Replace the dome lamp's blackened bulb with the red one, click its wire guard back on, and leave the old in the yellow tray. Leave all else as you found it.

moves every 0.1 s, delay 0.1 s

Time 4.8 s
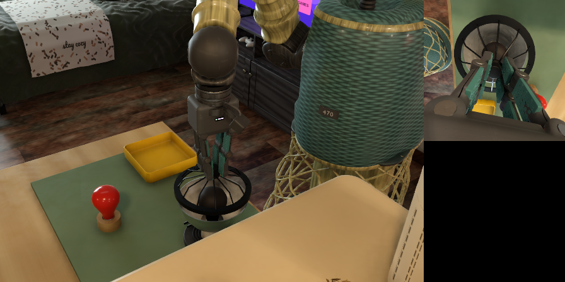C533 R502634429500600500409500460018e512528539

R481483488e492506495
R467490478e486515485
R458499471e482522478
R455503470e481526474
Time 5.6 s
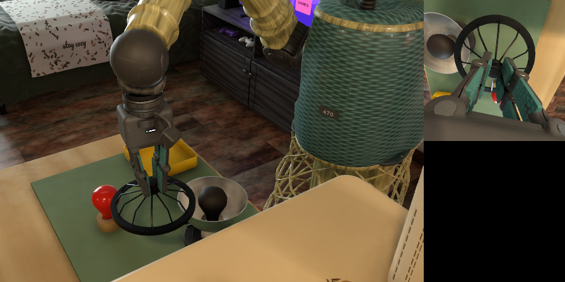C533 R470633408501600501409501460018e498548521

R481541487e488524482
R494551496e491518488
R500554500e493516490
R501550500e493515491
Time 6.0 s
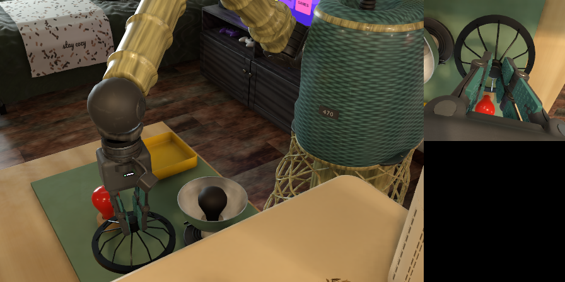C533 R465653404500600500409500460018e494557514

R501542501e494513492
R501531501e496511493
R501521501e497508495
R500514500e498505497
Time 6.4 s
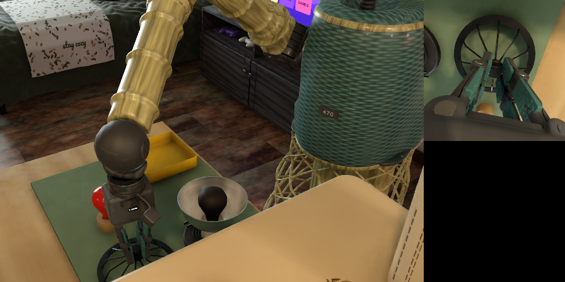C533 R465668404500600500409500460018e492562511

R500507500e499503498
Re500501499
hold
hold
R501502500500500500532
